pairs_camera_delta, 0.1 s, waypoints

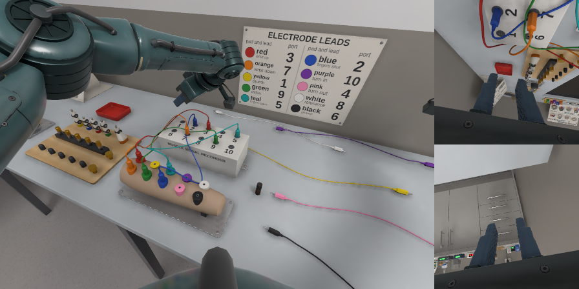R 666 -21 453, 68 68 27, 34 -63 70, 28. L -103 -133 576, -60 23 77, -58 54 -61, 28. Base. Head 0 42. Camera 482, 0 -74 -67

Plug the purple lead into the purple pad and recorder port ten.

R: position x=+0 y=+0 z=+0 rotation rx=+0.2 ry=-0.1 rz=+0.3 | L: position x=+0 y=+0 z=+0 rotation rx=-0.1 ry=-0.1 rz=-0.2 | base forward=+4 left=-37 turn_left=+5.1 | head pan=-0.4 tilt=+0.1
